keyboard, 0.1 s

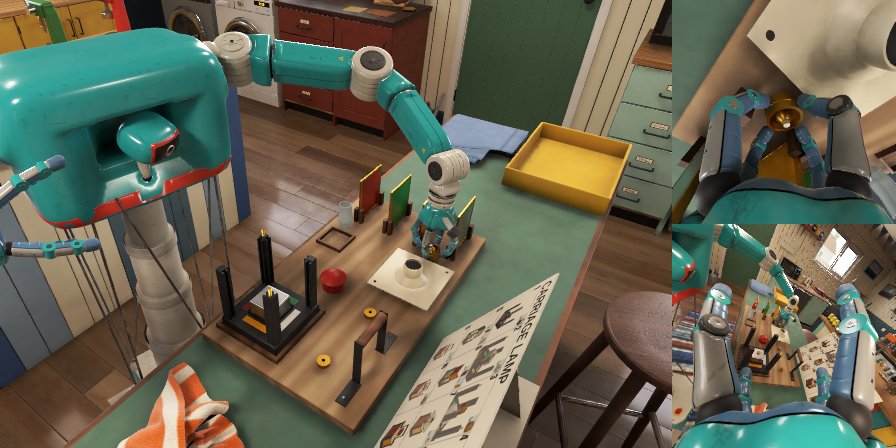R -340 354 499, 71 7 70, 66 26 -70, 126, tips 0 -73 123, 72 0 123, 0 72 123, -72 0 123. L 237 720 869, -3 100 -4, -56 -5 -83, 43, tips 0 29 123, 29 0 123, 0 -28 123, -29 0 123. Camera 1628, 1 60 80, 100 -2 0

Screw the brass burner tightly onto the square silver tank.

L> d1 s1 k1
